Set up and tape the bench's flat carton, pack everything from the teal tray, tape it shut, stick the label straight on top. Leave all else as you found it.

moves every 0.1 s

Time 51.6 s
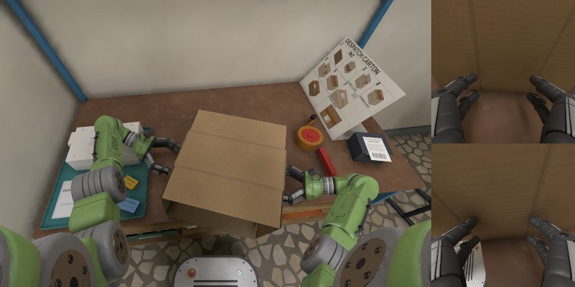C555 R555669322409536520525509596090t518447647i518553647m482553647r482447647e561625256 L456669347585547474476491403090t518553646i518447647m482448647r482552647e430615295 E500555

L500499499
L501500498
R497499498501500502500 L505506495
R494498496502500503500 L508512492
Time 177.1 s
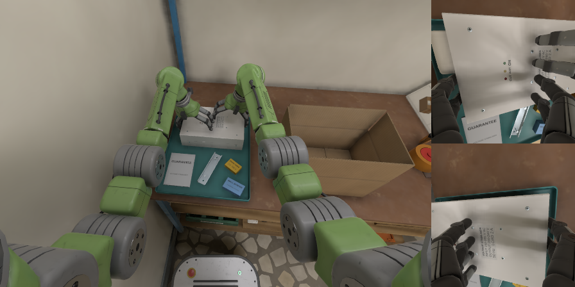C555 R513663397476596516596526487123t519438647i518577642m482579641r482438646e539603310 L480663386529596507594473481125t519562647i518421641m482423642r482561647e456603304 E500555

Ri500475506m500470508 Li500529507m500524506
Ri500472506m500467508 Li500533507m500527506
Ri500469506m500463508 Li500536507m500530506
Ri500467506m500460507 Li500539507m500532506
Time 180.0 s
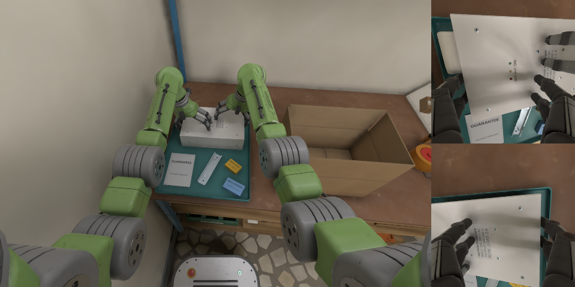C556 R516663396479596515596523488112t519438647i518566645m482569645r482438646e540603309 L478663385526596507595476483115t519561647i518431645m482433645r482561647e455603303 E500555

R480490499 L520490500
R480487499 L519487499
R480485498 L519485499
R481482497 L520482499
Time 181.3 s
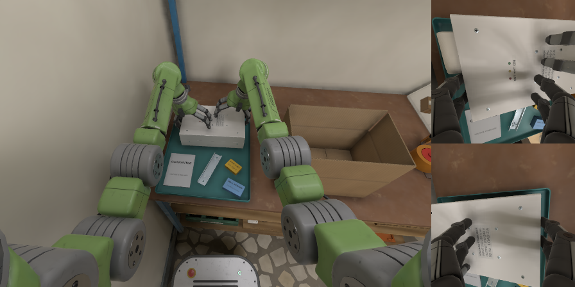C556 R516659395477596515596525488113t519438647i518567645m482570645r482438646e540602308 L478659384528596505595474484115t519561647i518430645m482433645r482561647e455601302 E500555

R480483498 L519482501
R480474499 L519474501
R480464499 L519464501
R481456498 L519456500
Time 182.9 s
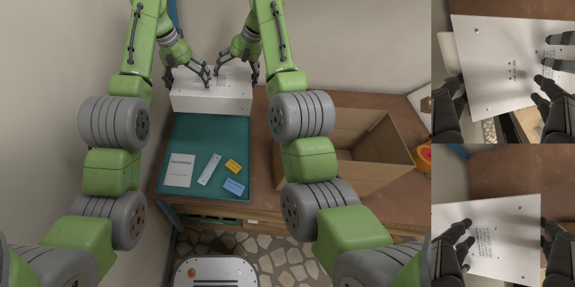C556 R516608396477596515596525488113t519438647i518567646m482570645r482438646e540571312 L478608385527596506595474484115t519561647i518430645m482433645r482561647e455569305 E500555

R481453494 L519454497
R481460495 L519460496
R481469495 L519469496
L519479496
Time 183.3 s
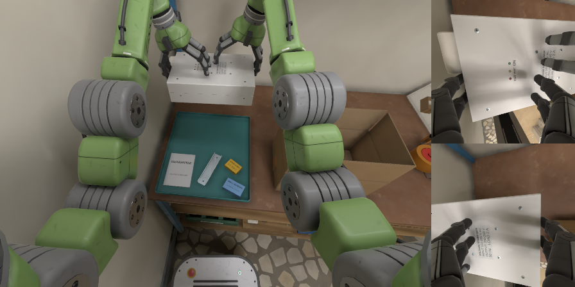C556 R516596396477596515596525488113t519438647i518567645m482570645r482438646e540562313 L478596385527596506595474484115t519561647i518430645m482433645r482561647e455561307 E500555

hold
L519489496
hold
R481488494
hold
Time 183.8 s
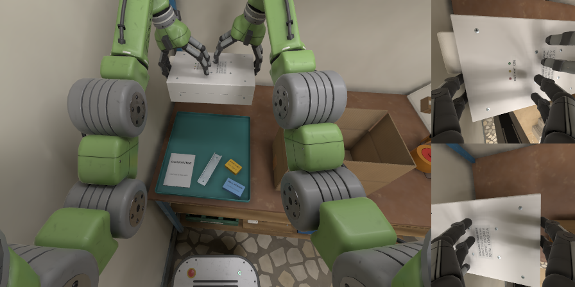C556 R516596396477596515596525488113t519438647i518567645m482570645r482438646e540561312 L478596385527596506595474484115t519561647i518430645m482433645r482561647e455561307 E500555

B499497500
B496491500
B492483500
B488474500
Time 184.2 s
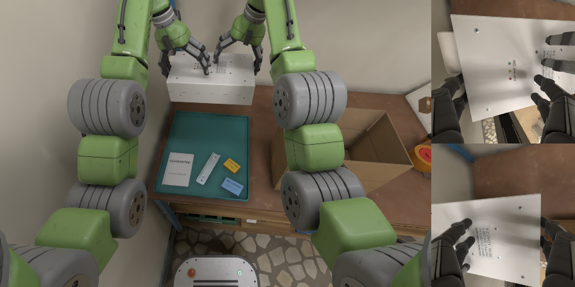C556 R516596396477596515596525488113t519438647i518567646m482570645r482438646e541561311 L479596385528596506595473484115t519561647i518430645m482433645r482561647e457560306 E500555

B484465500
B481458500
B478451500
B476446500
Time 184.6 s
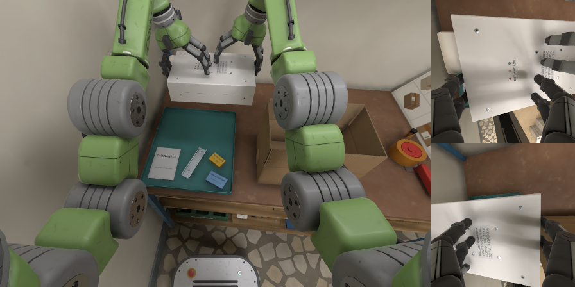C556 R516596396477596515596525488113t519438647i518567645m482570645r482438646e540561312 L479595385527596506595474484115t519561647i518430645m482433645r482561647e456560306 E500555

B473441500
B472438500
B470434501
B470433501
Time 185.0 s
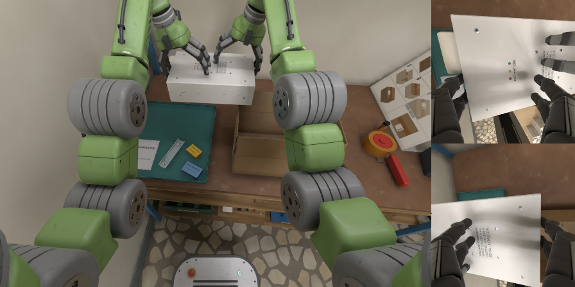C556 R516596396477596515596525488113t519438647i518567645m482570645r482438646e540561312 L478596385528596506595474484115t519561647i518430645m482433645r482561647e456561306 E500555

B469432500
B470433500
B470434500
B472438500
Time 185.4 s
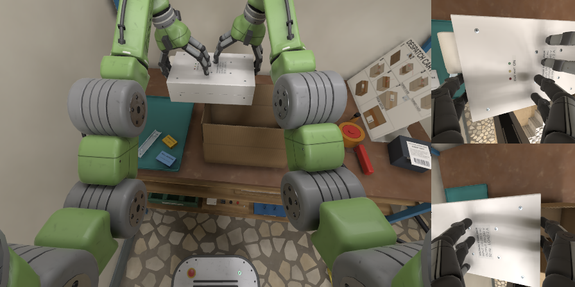C556 R515596396477596515596525488113t519438647i518567645m482570645r482438646e539561313 L478596385527596506595474484115t519561647i518430645m482433645r482561647e455561307 E500555

B474442500
B476447501
B479453501
B482459500
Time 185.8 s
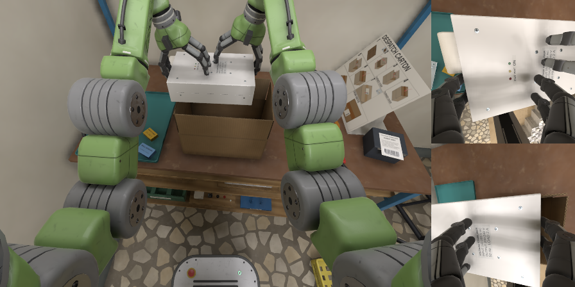C556 R515596396476596515596526488113t519438647i518567645m482570645r482438646e539561313 L478596385527596506595474484115t519561647i518430645m482433645r482561647e454561307 E500555

B485467500
B488475500
B492484500
B497492500
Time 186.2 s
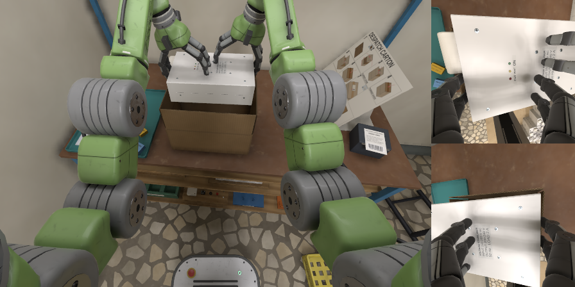C556 R515596396476596515596526488113t519438647i518567645m482570645r482438646e538561313 L478596385527596506595474484115t519561647i518430645m482433645r482561647e454561307 E500555

hold
hold
hold
hold
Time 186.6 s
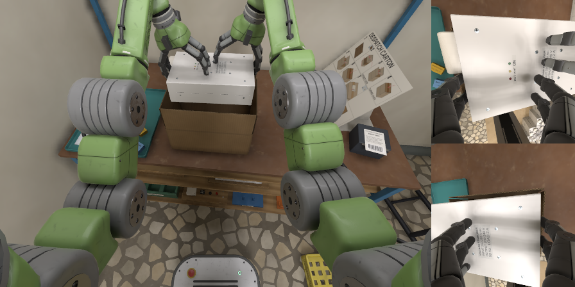C556 R516596396477596515596525488113t519438647i518567646m482570645r482438646e540561312 L478596385528596506595474484115t519561647i518430645m482433645r482561647e456561306 E500555

hold
hold
hold
hold
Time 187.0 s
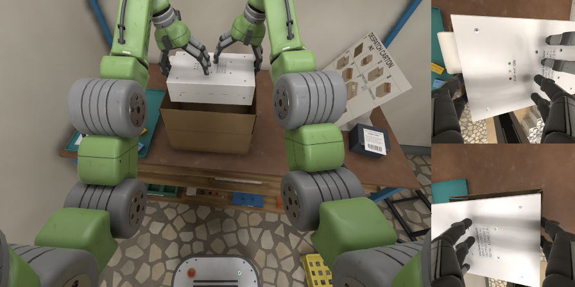C556 R515596396477596515596525488113t519438647i518567645m482570645r482438646e539561313 L478595385527596506595474484115t519561647i518430645m482433645r482561647e455561307 E500555

hold
hold
hold
hold
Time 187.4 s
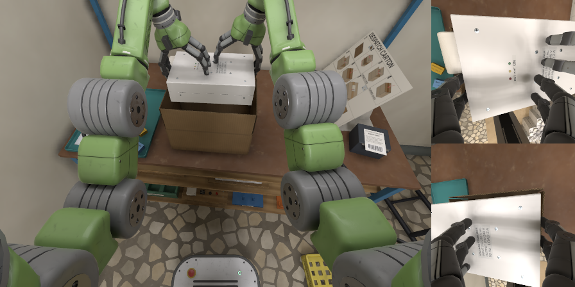C556 R516596396477596515596525488113t519438647i518567645m482570645r482438646e540561312 L478596385528596506595474484115t519561647i518430645m482433645r482561647e456561307 E500555

hold
R484492495 L522491496
R487496495 L525496497
R488502495501502504500 L526502498502505497500
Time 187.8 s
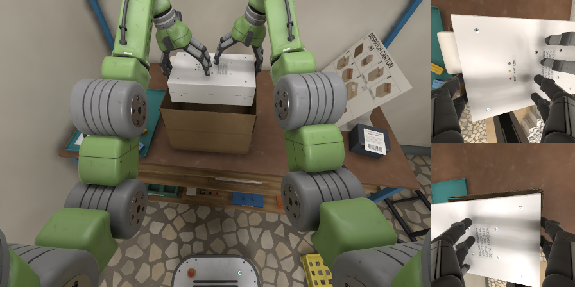C556 R517597396477596515596525488113t519438647i518567645m482570645r482438646e540562312 L479597385528596506595474484115t519561647i518430645m482433645r482561647e456561307 E500555

R487504496 L524505498
R484508496 L522508497
R482510495 L520510496503504496500
R480513494 L518512495
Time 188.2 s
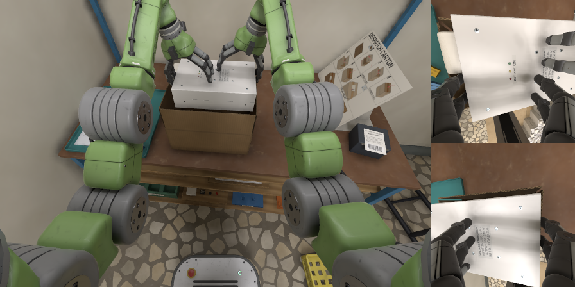C556 R518603396476596515596526487113t519438647i518567645m482570645r482438646e541568312 L480603386527596505595474483115t519561647i518430645m482433645r482561647e456567307 E500555

R478513495 L517513496
R477514496 L516514497
R477515496 L515516497
R477516496 L515516497
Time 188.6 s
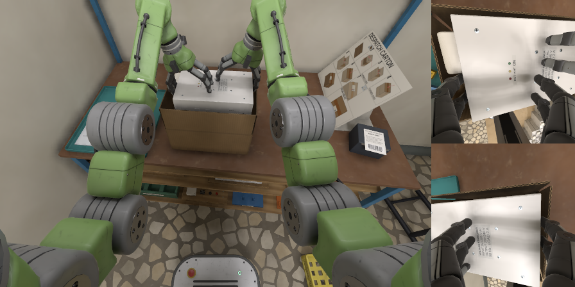C556 R517615396476596515596526487113t519438647i518567645m482570645r482438646e541575311 L480615385528596505595474483115t519561647i518430645m482433645r482561647e456574306 E500555

R476516496 L515516498
R477517497 L516516498
R478519496 L517518497
R479520496 L518520497
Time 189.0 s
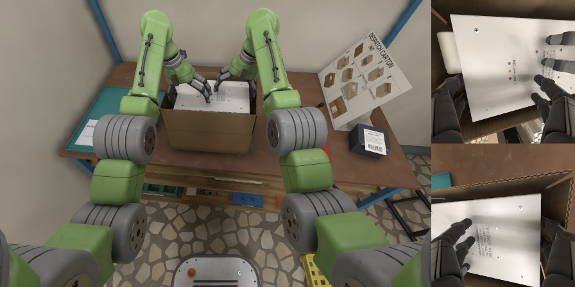C556 R516625396476596515596526487113t519438647i518567645m482570645r482438646e540582310 L478625385528596505595474483115t519561647i518430645m482433645r482561647e455582305 E500555

R480521496 L518521498
R480522497 L519521499
R481523497 L519522499
R481522497 L519521499
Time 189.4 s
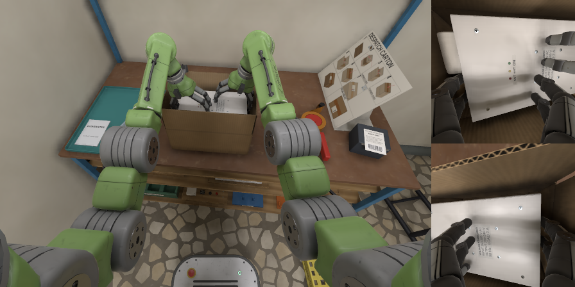C556 R516639396476596515596526487113t519438647i518567645m482570645r482438646e540589309 L478638385528596505595474483116t519561647i518430645m482433645r482561647e455590304 E500555

R481521497 L519521498
R481520497 L519520499
R481518497 L519518499
R481514498 L519513500
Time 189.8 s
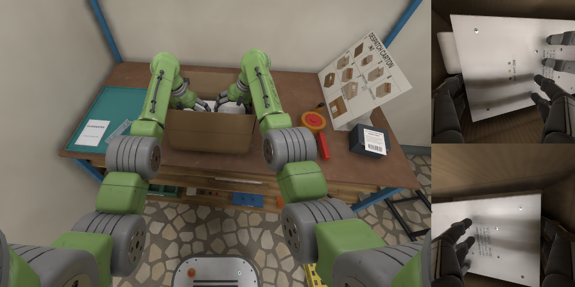C556 R516653396476596515596526487113t519438647i518567645m482570645r482438646e540595308 L478653385528596505595473483115t519561647i518430645m482433645r482561647e455596303 E500555

R480510498 L519510500
R481506498 L519505500
R481502498 L519501500
R481499499 L519498501
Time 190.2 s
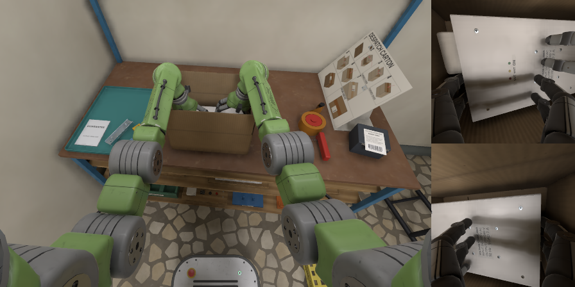C556 R516661395476596515596526487113t519438647i518567645m482570645r482438646e540598308 L478661385528596505595473483115t519561647i518430645m482433645r482561647e455600303 E500555

R481498499 L519498500
R481498498 L519498500
R481498499
hold
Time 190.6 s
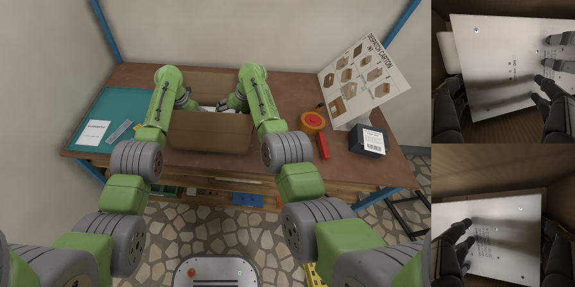C555 R516662397477596516596525488113t519438647i518567645m482570645r482438646e540598310 L478662386527596507595475482115t519561647i518430645m482433645r482561647e455601305 E500555

hold
hold
R484497500 L515497499
R489497501 L511496497
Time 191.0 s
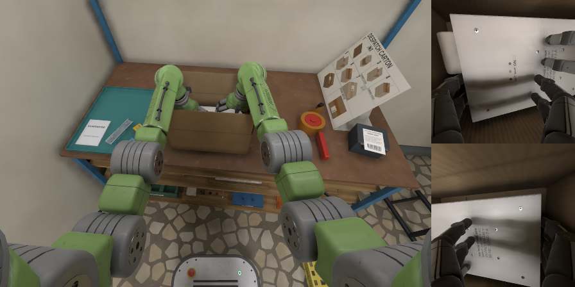C555 R516662397478596516596524487113t519438647i518567645m482570645r482438646e540598310 L478662386526596507595475482115t519561647i518431645m482434645r482561647e455601305 E500555

R492497503 L508497496m500547500
R493497503 L508497496
R492497502 L508497496
R492497501 L508496497m500539499
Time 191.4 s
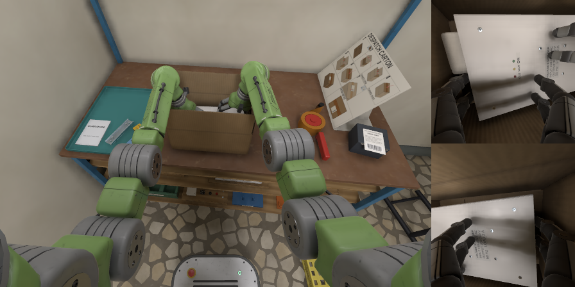C556 R518662398478596516596525486103t519438647i518557648m482562647r482438646e541597311 L476662385527596507595475481107t519561647i518439647m482443648r482561647e454602303 E500555

R493497502i500464498 L508496497m500536498
R494497502i500466498 L508496497m500533499
R494496502i500469498m500461499 L509496497i500537498m500529498
Ri500472498 Li500535499m500526499
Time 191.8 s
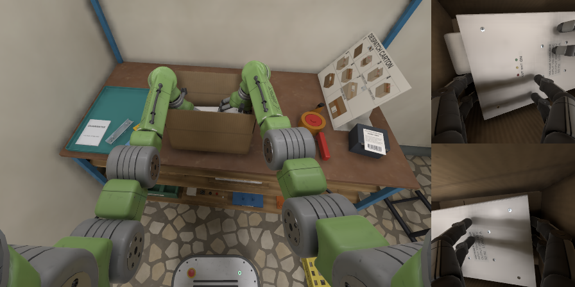C556 R519662399478596516596525486098t519438647i518552649m482558648r482438646e542597312 L475662385528596507595474481102t519561647i518444648m482449649r482561647e454602302 E500555

R493496500i500475498m500464498 Li500534499m500523499
Ri500477499m500465499 Li500532500m500521499
Ri500479499m500466499 Li500531500m500519499
R495496500i500481499m500467499 L509496498i500530500m500517499
R497496501i500483499m500468499 L507496498i500530500m500515499
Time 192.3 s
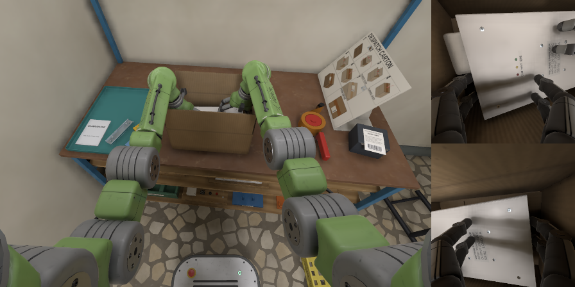C556 R519662399477596516596525486098t519438647i518552649m482557648r482438646e542597312 L474662384529596507594473481102t519561647i518443648m482449648r482561647e453602302 E500555

R499496502i500485499m500469499 L505496497i500529500m500513499
R499497502501500504500i500488499m500470499 Li500527500m500510499
Ri500490499m500471499 L506497498i500525500m500506500
R498496500i500493499m500473500 L506497499i500523500m500503500
Ri500496499m500474500 Li500522500m500501500
Ri500498499m500475500 Li500521500m500499500
Ri500500498m500476500 Li500520501m500497500
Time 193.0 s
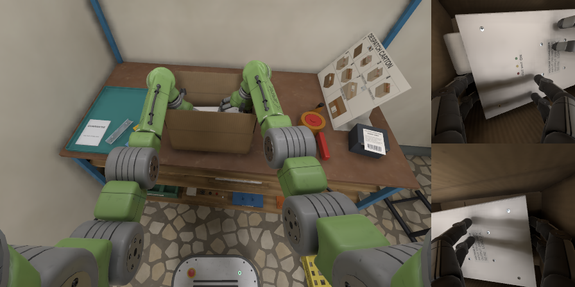C556 R519662400477596516596526486097t519438647i518551648m482557647r482438646e542597312 L474662384529595507594472480102t519561647i518444648m482449648r482561647e453602302 E500555

Ri500502498m500477500 Li500519501m500495500
Ri500503498m500478501 Li500518501m500494500
R501496500i500505498m500478501 L504497498i500517501m500492499
Ri500506498m500478501 L503497498i500516501m500493499
Ri500508497m500479501 Li500515500m500493498
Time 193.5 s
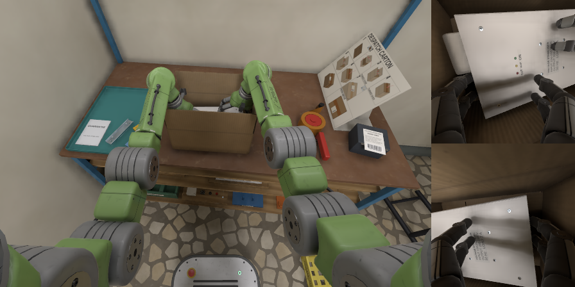C556 R519662400476596516595526486099t519438647i518553648m482559647r482438646e542597312 L475662384530595507594472480103t519561647i518442647m482442648r482561647e453602302 E500555

Ri500510497m500480501 Li500515501m500493498
Ri500511497 Li500514501m500493498
Ri500512497m500481502 Li500514501m500493498
Ri500513496 Li500513501
Ri500514496m500482502 Li500513501m500494497
R502497500i500515495 Li500512501
Ri500516495m500482502 Li500512501
Ri500516495m500482502 Lm500494498
R503494500i500516494m500483502 L500493499i500512502m500493498
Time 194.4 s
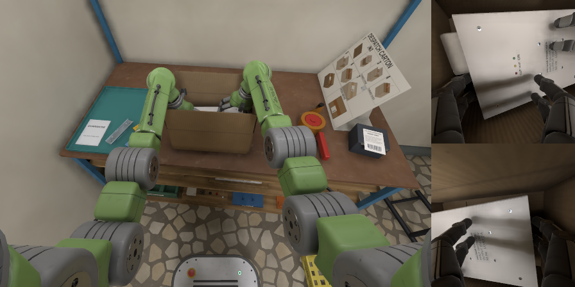C555 R519662400475595516595527487105t519438647i518559648m482560647r482438646e542597313 L475662384531595507594471480105t519562647i518440647m482439647r482561647e453602302 E500555

R503487500i500515494 L500485499i500511502
R504481500i500515494 L500475500
R505475499i500515494m500483502 L501467502
R503471498 L503460504i500511501
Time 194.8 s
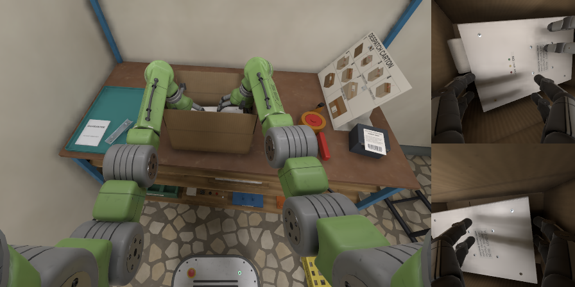C556 R518659399474595516595528487107t519438647i518561647m482561647r482438646e542595311 L475656383531595507594471480103t519562647i518443648m482438647r482561647e453598301 E500555

R499466496501501501500 L505456505i500496499
R494463494i500514494 L506449505499501500500i500490499e503473518
R492466492i500508496m500505500e498493500 L505442503i500489499m500502501e503470516
R491465494500500501500i500500499m500514498e497496502 L504435502m500504502e502467513
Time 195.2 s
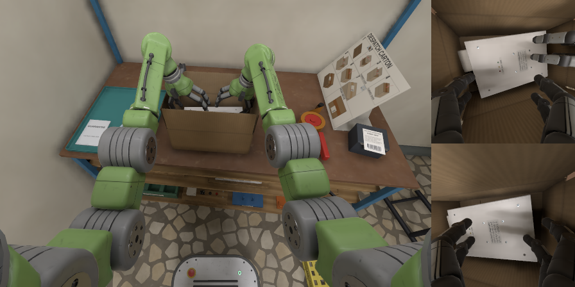C555 R516646399474595517595529487120t519438647i518574642m482547649r482438646e541592311 L477634387531595506593471479104t519562647i518441648m482433645r482561647e454588307 E500555

R493460496i500490504m500515498e498496503 L502434500i500497499m500505502e502464511
R496455497i500488505 L496441501500504501500t500499500i500500499m500504501r500499500
R498451498 L487457503501511501500e494469515
R499450498 L477476506503518501500m500501500r500501500
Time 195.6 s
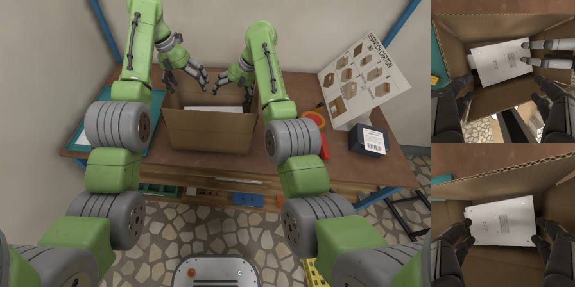C556 R514630398473595518595530487111t519438647i518565645m482561647r482438646e540587311 L476612388530595506593472476106t519561647i518439647m482438647r482561647e453574311 E500555

R499449499i500498501 L469492507504524500500t500495500i500508501m500508501r500492501
R501455498500498500500t500502500i500496501m500498500r500504501 L465501506504527501500t500500499i500502500m500501500r500499500
R504460497502494501500t500506501i500490502m500492501r500510502 L464505503504528501500t500499500i500504500m500503500r500498500
R507469495504490501500t500501500i500499500m500501500r500501500 L465507500505528501500t500492501i500513501m500513501r500488501
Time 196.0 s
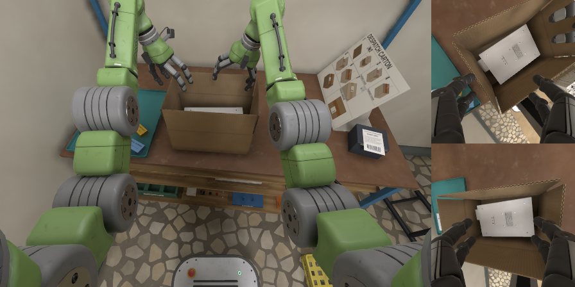C556 R515611397472594518595530491103t519440647i518559647m482559647r482442647e541576312 L462611391530595499576475440100t519559647i518443647m482442647r482558647e447571316 E500555

R511478493507485501500t500505501i500492501m500492501r500508501e504492501 L466508497505528501500t500497500i500501500m500503500r500498499e483505509
R513485492508482501500t500498499i500501499m500501499r500499499e511499495 L466508494505528501500t500497499i500500499m500502499r500498499e484506507
R513490492508481502500t500501500i500497500m500497500r500503500e507499498 L465510493505528501500t500500499i500502499m500503499r500499499e484505505
R513491492508481502500t500509500i500487500m500488500r500513500 L465511492505528501500t500492500i500516499m500514499r500487500e485501503
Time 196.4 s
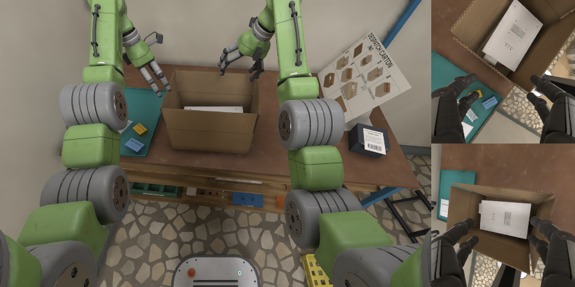C556 R519602395466592521594531516098t519442647i518556647m482556647r482445647e545573310 L447613390528596494546481413090t519554646i518448647m482448647r482553647e440571319 E500555

R513494492509481502500t500502500i500501500m500501500r500499500e507502499 L465512490504528502500t500498500i500501500m500500499r500499500e486502501
R512495493509481502500t500507500i500492500m500491500r500508500e507500498 L465513489504528502500t500495500i500504500m500505500r500494500e486504500
R512496493509481502500t500499499i500505499m500504499r500494499e506498498 L465513488505528501500t499500500i500493500m500494500r500504500e487506499
R513497492508482502500i500502499r500498499 L465514487505528501500t500501500i500498500m500499500r500500499e487508497
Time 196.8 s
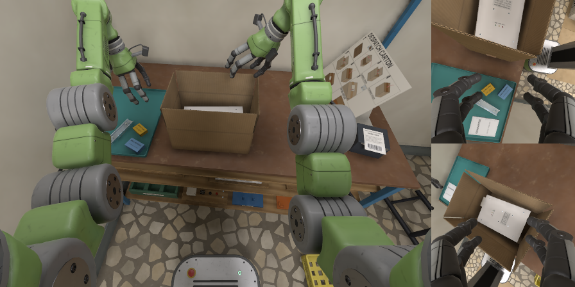C556 R523600393458588522585529544085t519449647i518549647m482549647r482452647e549575307 L432619386523597489509487401079t519549647i518454647m482454646r482547647e434573318 E500555

R512498492508482502500t500500499i500503499m500503499 L466514486505528502500t500499500m500498500r500502500e488509496
R512499493509481502500t500502500i500499500m500499500r500501500e506503502 L466515484504528502500t500498500i500502500m500502500r500499500e488511495
R512499494509481502500t500507500i500491500m500491500r500509500e506499501 L465515483504529501500t500493500i500508500m500509500r500493500e488513493
R513500493509481502500t500504500i500496500m500496500r500504500e506497501 L466516482504529501500t500496500i500503500m500503500r500497500e488515491
